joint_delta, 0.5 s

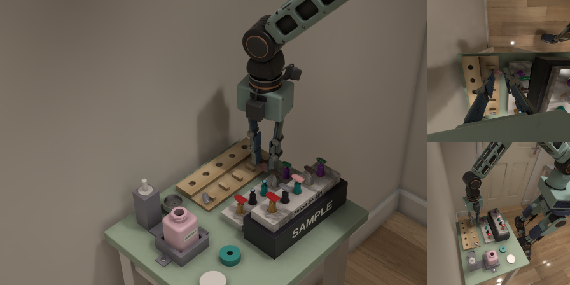R joints -8 56 16 83 -19 44 -90, 576 179 42, 0 0 -100, -86 -51 0, 26. Torso joints 400. Base. Camera -366 782 990, 69 -36 -63, -49 -87 -4

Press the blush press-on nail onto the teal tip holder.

R566517602504383526128509 B500500500
